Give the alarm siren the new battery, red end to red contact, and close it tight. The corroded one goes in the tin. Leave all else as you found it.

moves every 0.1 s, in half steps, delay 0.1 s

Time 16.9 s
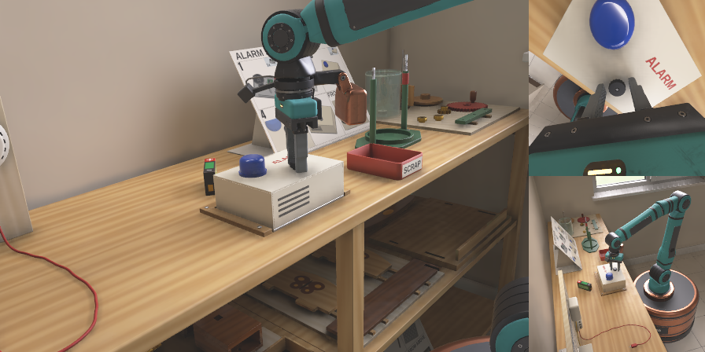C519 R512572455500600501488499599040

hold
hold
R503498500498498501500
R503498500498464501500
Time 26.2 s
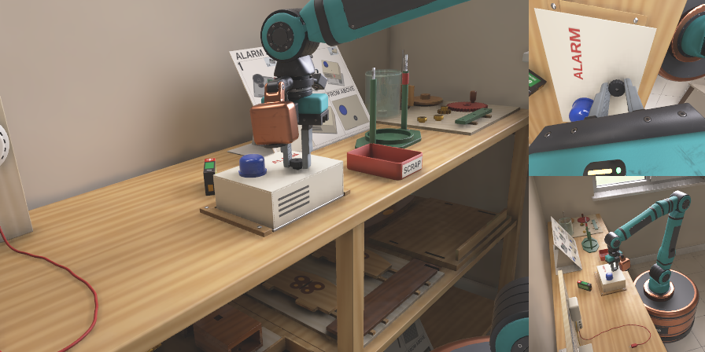C519 R512572456500600500598500479026

R500498497500366500500
R500498497500398500500
R500498497500436500514
hold
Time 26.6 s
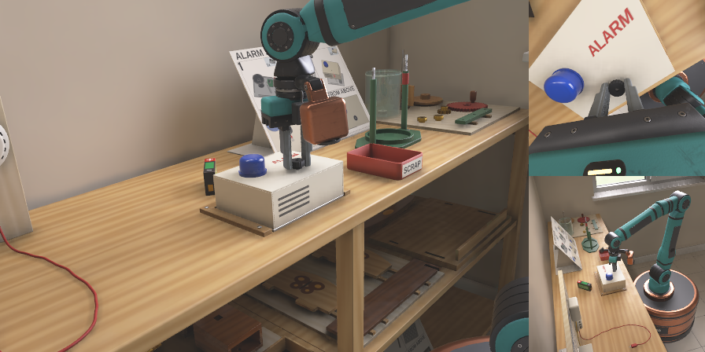C519 R512572456500600500590500544026

hold
R502498499
hold
hold
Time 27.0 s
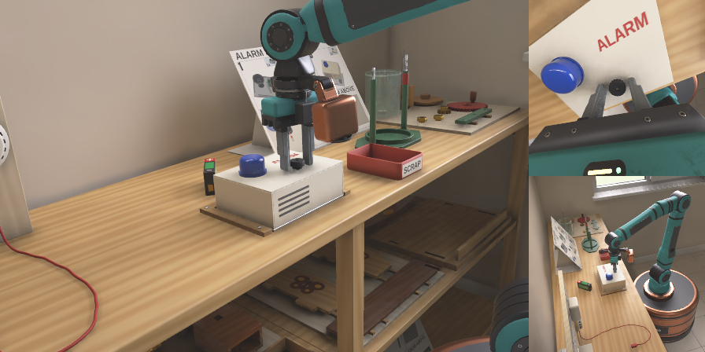C519 R512572456500600500585500552040

R502498499498546501500
R502498499498590501500
R502498499500632500500
R503498500500648500500
R503498500500656500500
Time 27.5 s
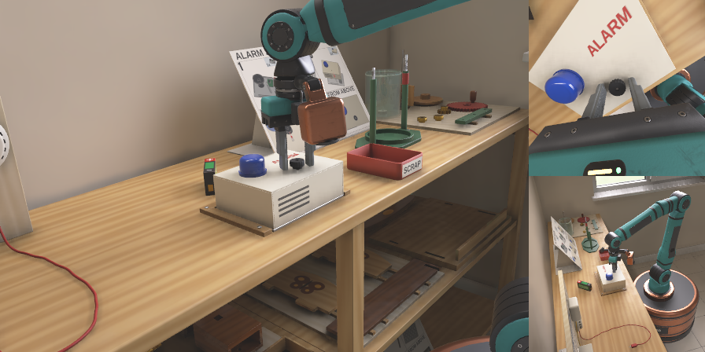C519 R512572456500600500599500512040

R503498500500658500500
R502498499500658500500
R502498499500658500500
R502498499501658502500
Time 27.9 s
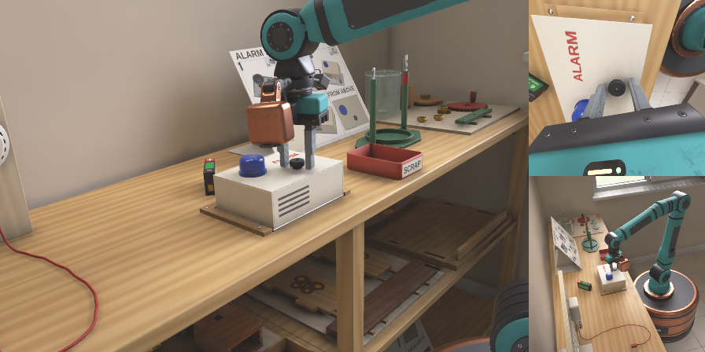C519 R512572456500600500577500437040

R502498499501658502500
R502498499501658502500
R502498499500658500500
R502498499500658500500
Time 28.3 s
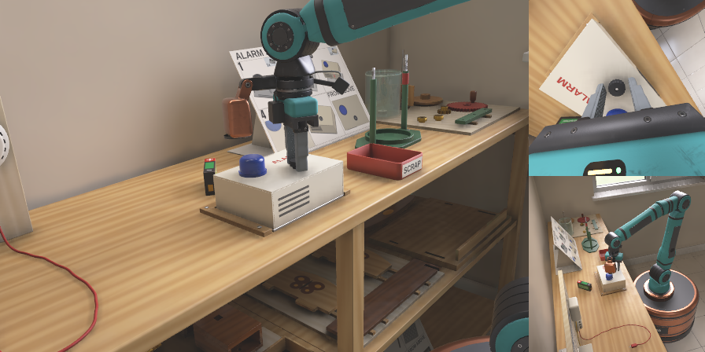C519 R512572456500600500507500400040

R502498499500658500500
R502498499500658500500
R502498499500658500500
R502498499500658500500
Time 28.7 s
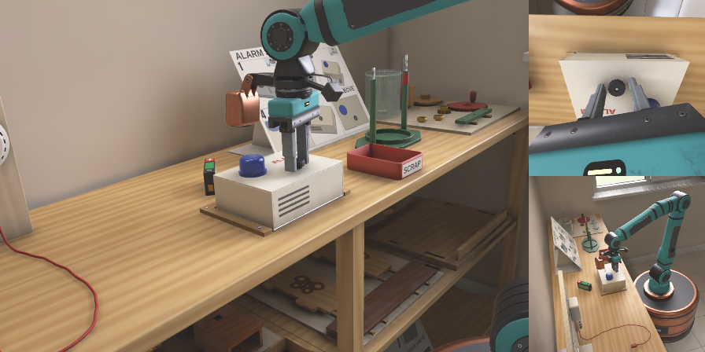C519 R512572456500600499432500426040

R502498499500658500500
R502498499500658500500
R502498499500658500500
R502498499500658500500
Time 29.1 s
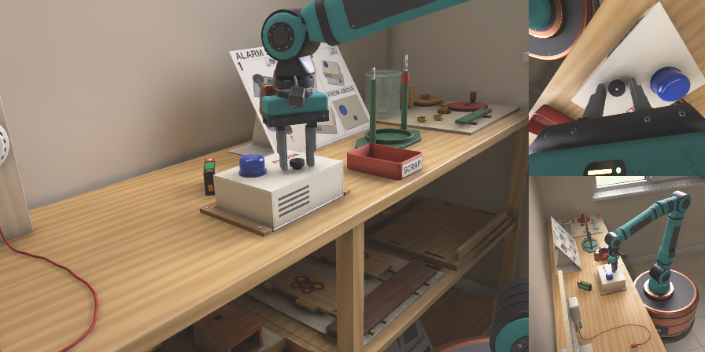C519 R512572456499600499400499499040

R500498500499658498500
R500498500499658498500
R500498500499658498500
R502498499499646498500
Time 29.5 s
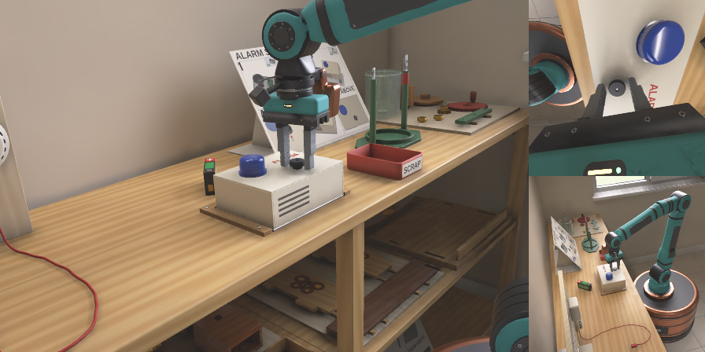C519 R512572456499600500430500572040

R502498499499630498500
R502498499500594500500
R502498499500556500460
R502498499500526500500
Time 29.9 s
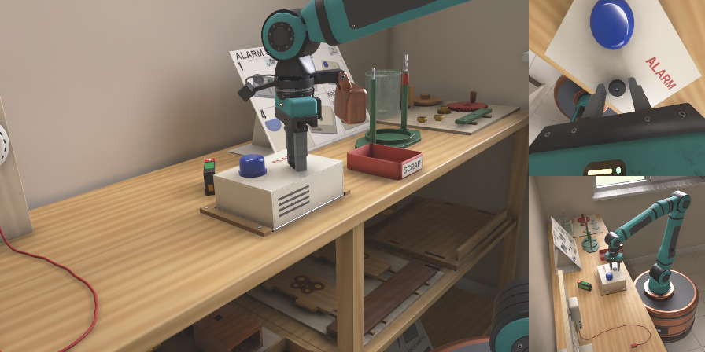C519 R512572456499600500487500599038

hold
hold
R502498499500498500500
R502498499500464500500
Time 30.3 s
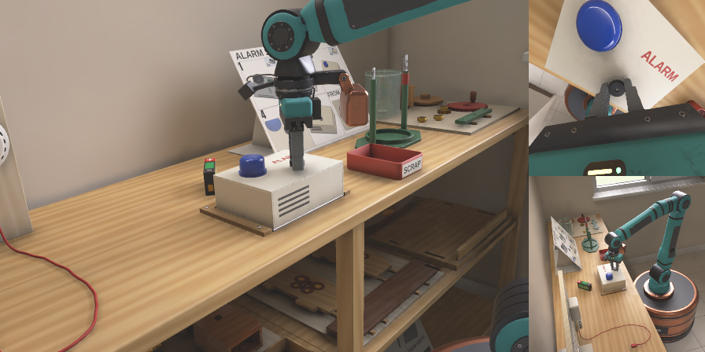C519 R512572456499600500494500600026

R502498499500420500500
R502498499500378500500
R503498500500356500500
R503498500500346500500
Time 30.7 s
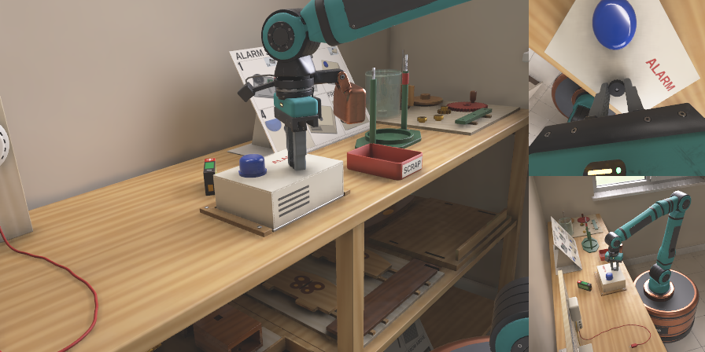C519 R512572456499600500457500590026

R503498500500344500500
R503498500503342500500
R503498500501342502500
R503498500501342502500
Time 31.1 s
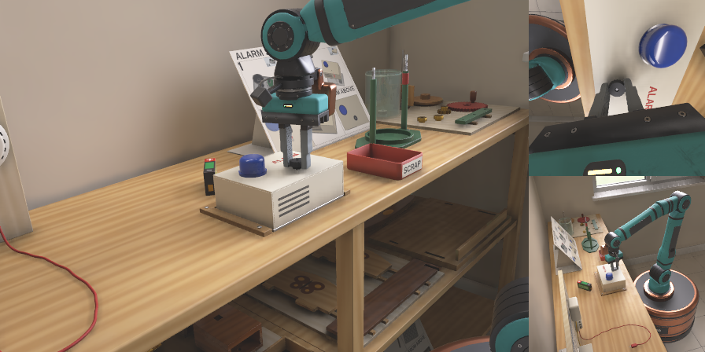C519 R512572456500600499405500532026

R501498502501342502500
R500498500501342502500
R500498500501342502500
R500498500501342502500
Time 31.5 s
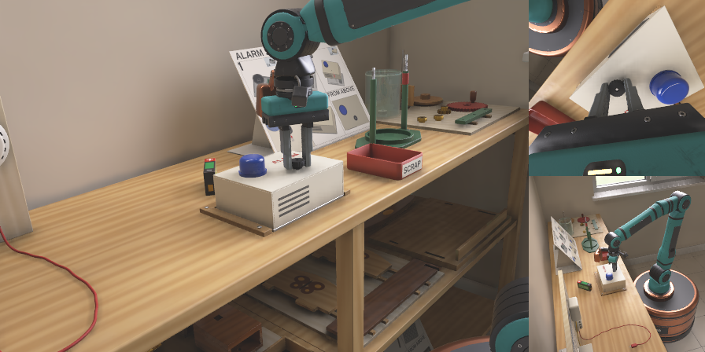C519 R512572456500600499412500453026

R500498500501342502500
R500498500501342502500
R500498500501340502500
R500498500501340502500
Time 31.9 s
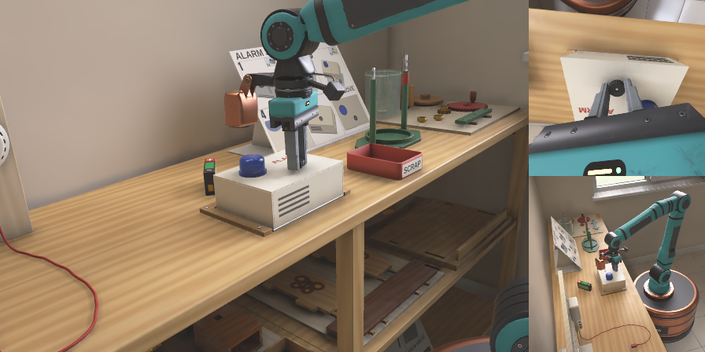C519 R512572456500600499473500404026

R500498500500340503500
R500498500500342503500
R500498500500342503500
R499498498500342503500
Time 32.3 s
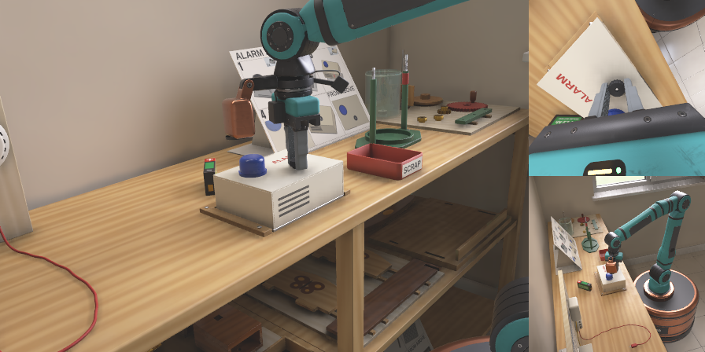C519 R512572456500600500552500415026

R499498498500342503500
R500498497501342502500
R500498497501342502500
R500498497501350502500
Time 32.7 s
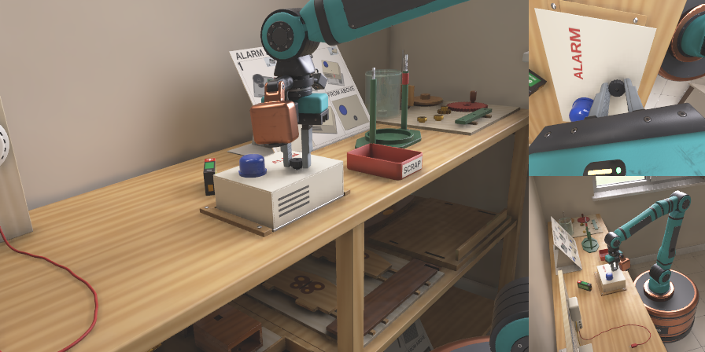C519 R512572456500600500598500479026

R500498497498366501500
R502492499498398501500
R502486499500436500500
R502482499
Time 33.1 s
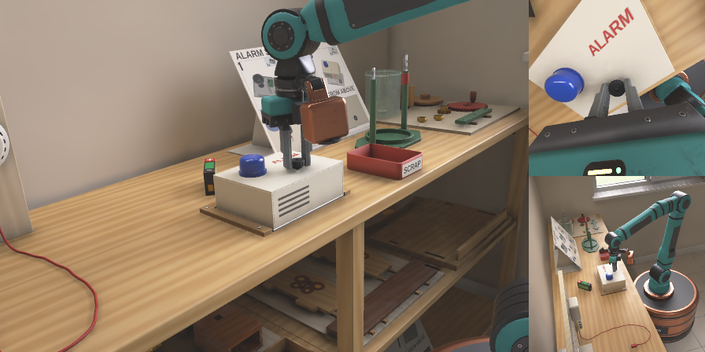C519 R512571456499600500590501544026

hold
hold
hold
hold
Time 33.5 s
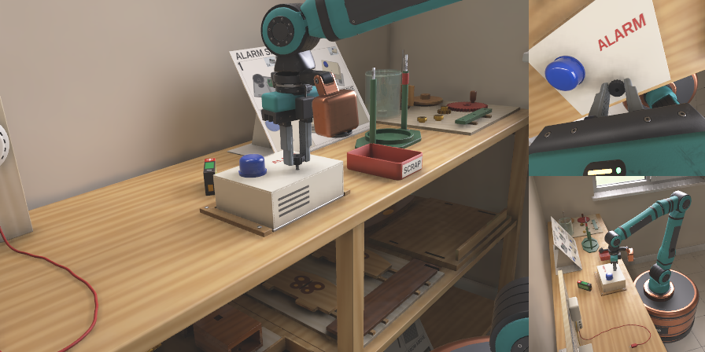C519 R512570456500600500586500552026

R502494499
R502476499
R499454496500504500500
R488434481500516500500
R476432463500532500500
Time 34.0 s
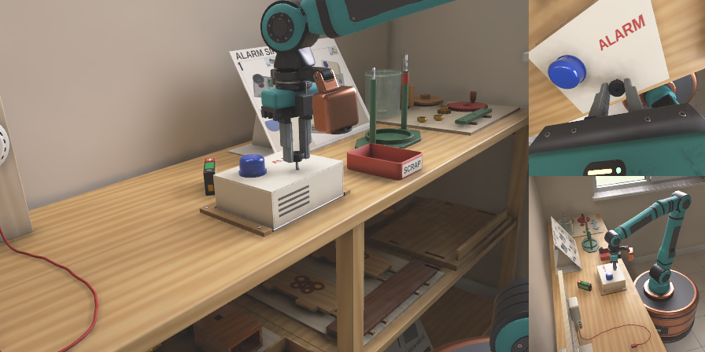C519 R512566456500600500586500551026

R452458436500556500500
R434494409498578501500
R419526391498594501500
R413544380498604501500
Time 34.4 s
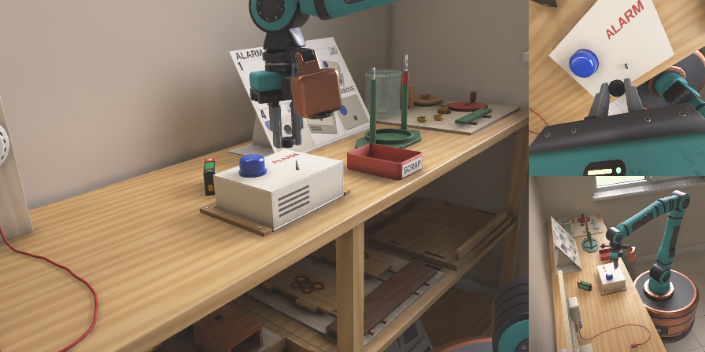C519 R505560447500600501597500525026

R410554375498606501500
R411564377498606501500
R420582388497596502500
R432602403497582502500
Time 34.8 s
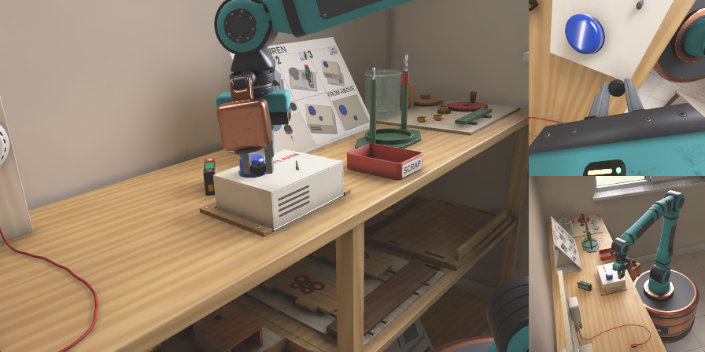C519 R491568429500600501596500472026

R454612432497558502500
R472610458498536501500
R488592479
R495566491
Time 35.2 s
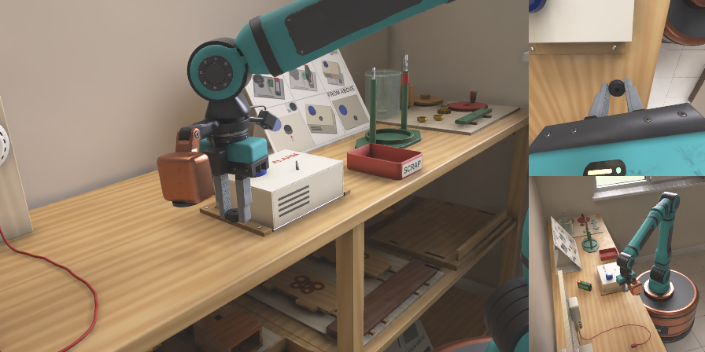C519 R484582419500600500584500445026

R500540497
hold
hold
hold
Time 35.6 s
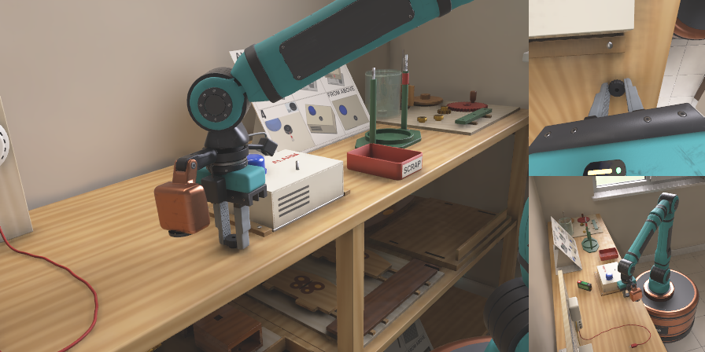C519 R484591418500600500582500443026

hold
R502498499500500500514
hold
hold
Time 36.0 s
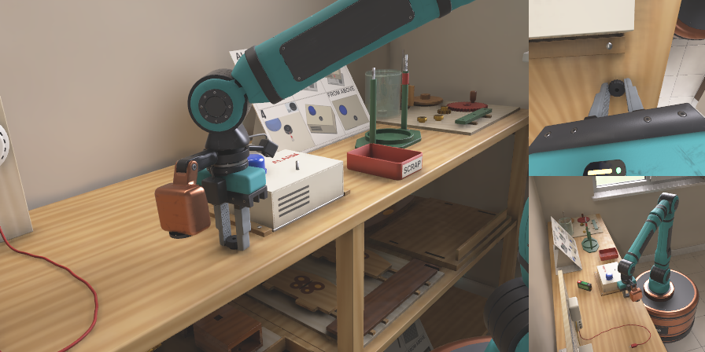C519 R484591418500600500582500443040

hold
R503494500
R503478500
R501454502500502500500
R502418506500508500500
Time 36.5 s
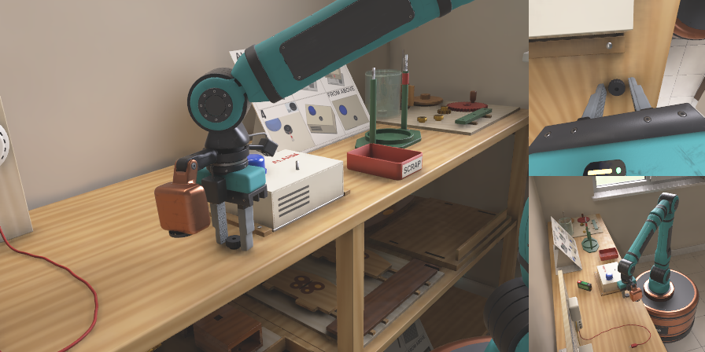C519 R484589418500600500582500443040

R504388512501520502500
R508368529500546500500
R513366546500576500535
R518384565500608500500
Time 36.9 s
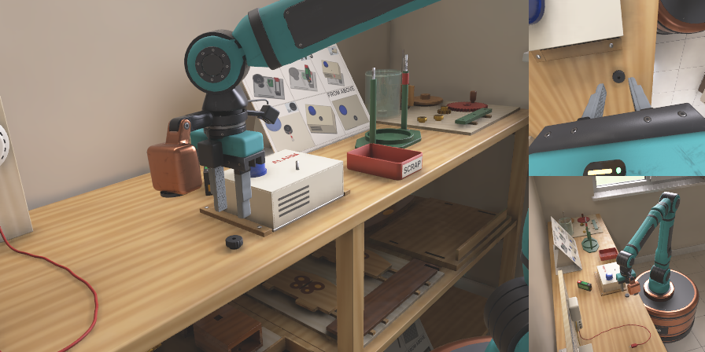C519 R484572421500600500570500429044

R519410579500630500500
R521438588500646500500
R520460591500652500500
R522472592500656500500
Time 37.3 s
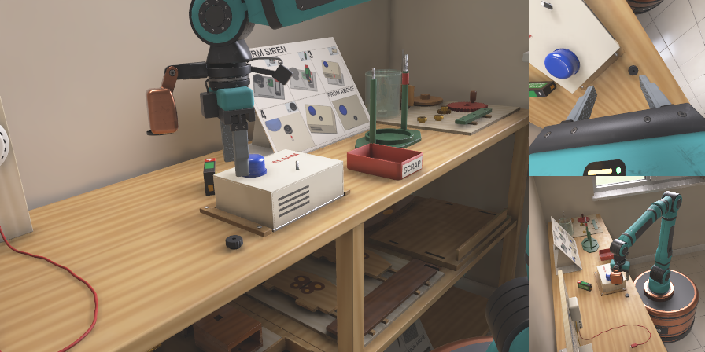C519 R487561433500600499509499400075

R522478592502656499500
R522480592502656499500
R522484590502650499500
R519486576502628499500
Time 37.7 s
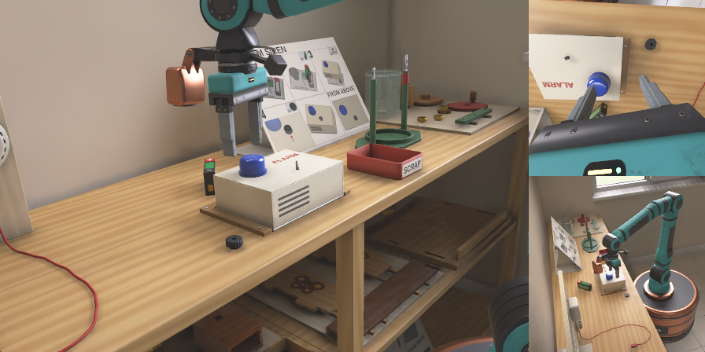C519 R490558447500600499435499424075

R517490560502600499500
R510492538502562499500
R506496521502534499500
hold
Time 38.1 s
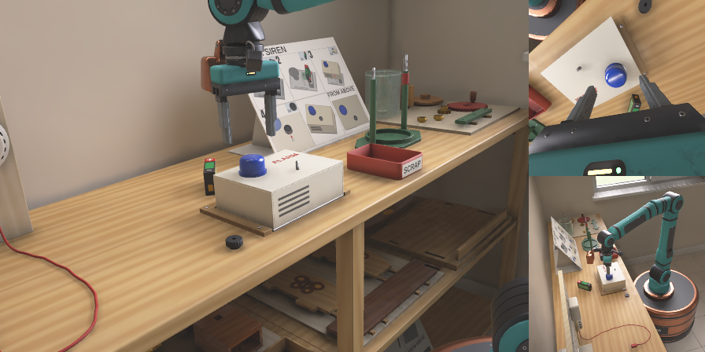C519 R491556454500600499409499459075

hold
hold
hold
R503520500
R503540500501498502500
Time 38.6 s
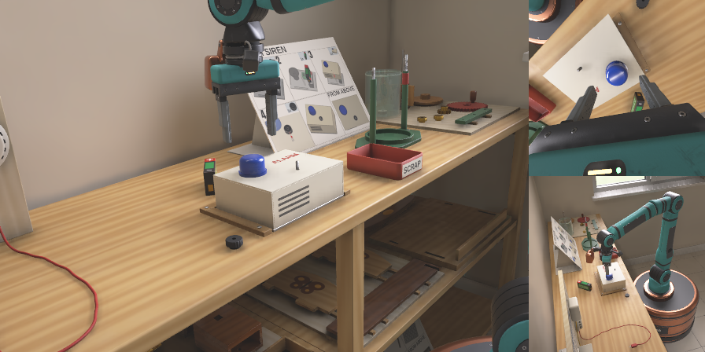C519 R491557454500600500408500461075

R503564500
R502576499
R503570498
R502558499
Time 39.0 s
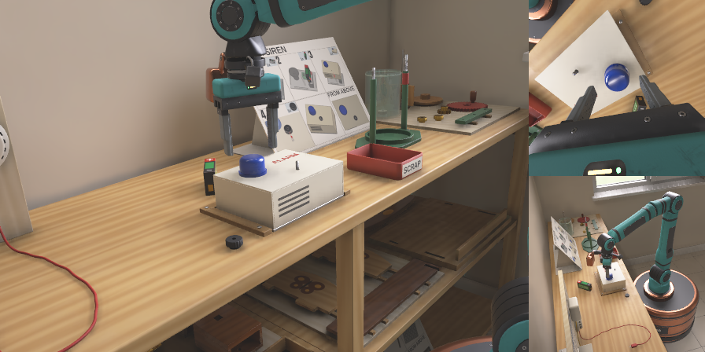C519 R491566455500600500408500460075

hold
R502518499
hold
hold
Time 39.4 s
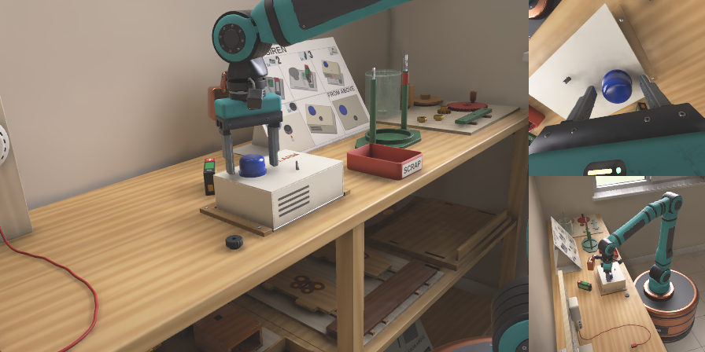C519 R491572454500600500408500460075

hold
R503498500500500500460
R503498500500500500460
R503498500500500500460
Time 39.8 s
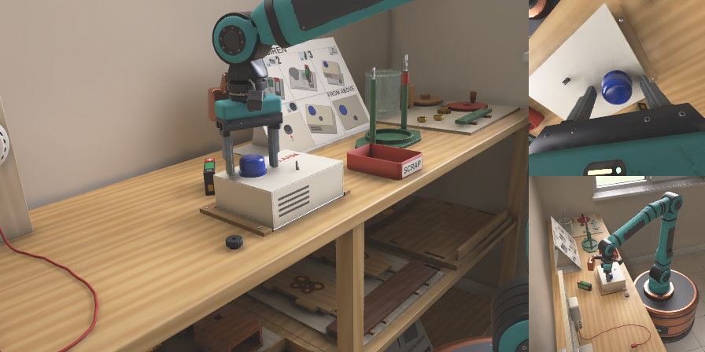C519 R491572454500600500408500460055

R502498499500500500460
R502498499500500500490
R502498499500500500490
R502486499500500500490
R502466499
R502434499
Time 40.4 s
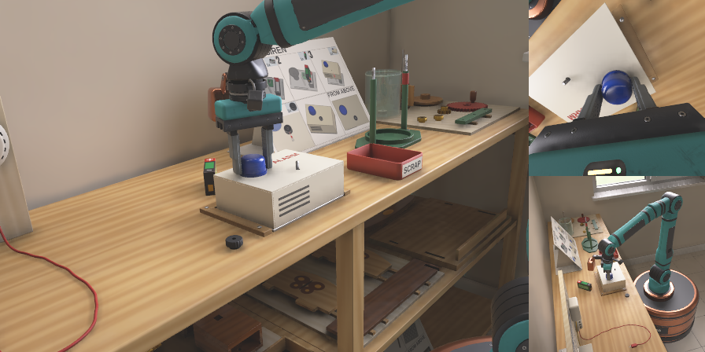C519 R491571454500600500408500460049

R502396499
R492374493
R473370485
R445392472
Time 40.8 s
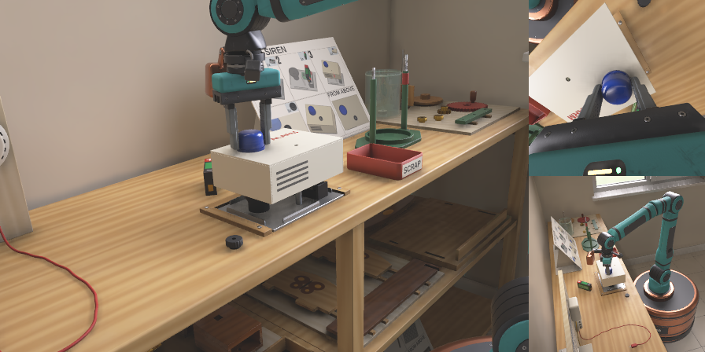C519 R490555454499600500408499460049

R413428454
R387462441
R372486430
R365498428
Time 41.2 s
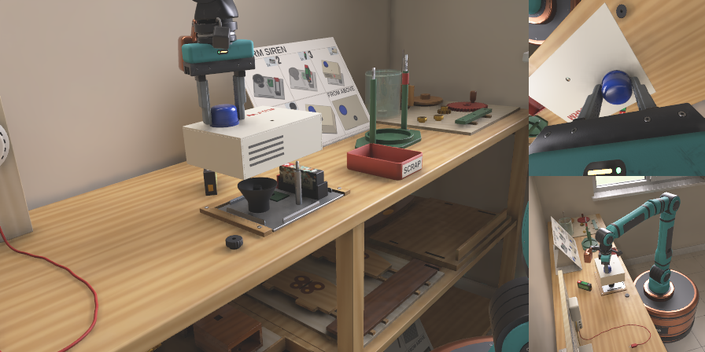C519 R476546447500600500408500460049

R362502425
R361504426
R361508426
R365520428
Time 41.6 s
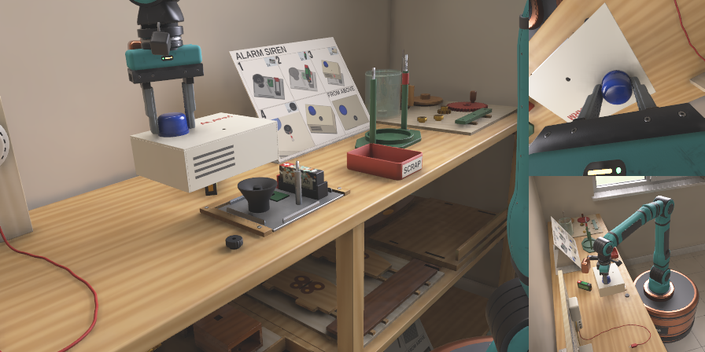C519 R455547436500600501408500460049

R370540432
R386566439
R409596452
R438608467
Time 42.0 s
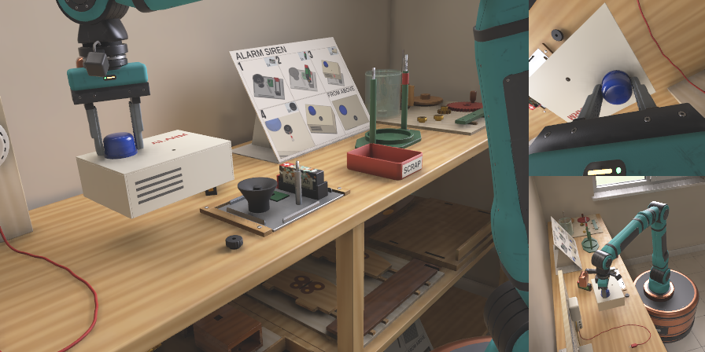C519 R437555426500600500408500460049

R465604482
R484584492
R496562498
R500540500
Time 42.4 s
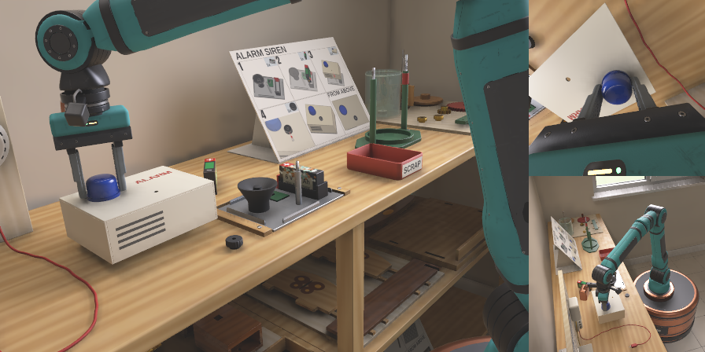C519 R432570424499600500408500460049

R503522500
hold
hold
hold
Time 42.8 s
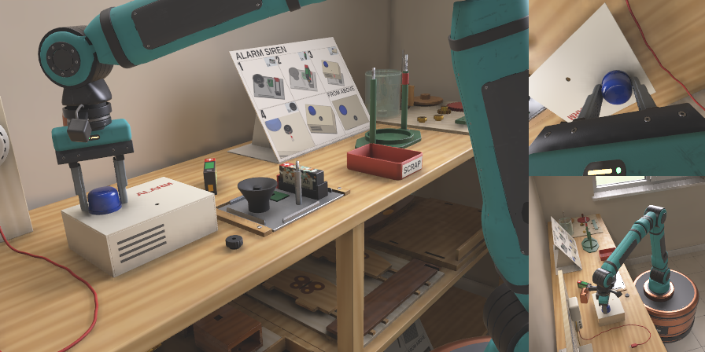C519 R432573424499600500408499460049

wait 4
R504496502
hold
hold
R501496502500500500523
hold
hold
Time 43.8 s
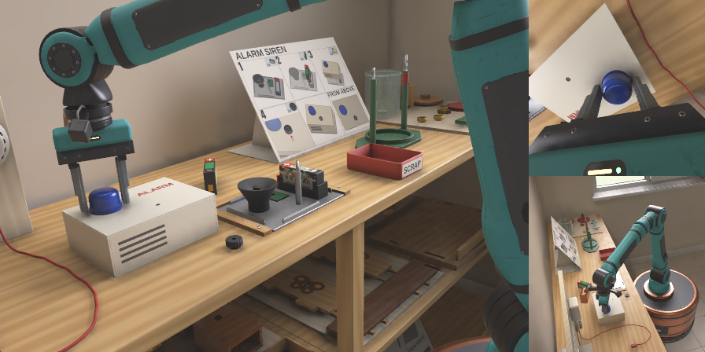C519 R432573424499600500408500460072

R503498500
R503486500
R503464500
R508432504
R520400510500498500500
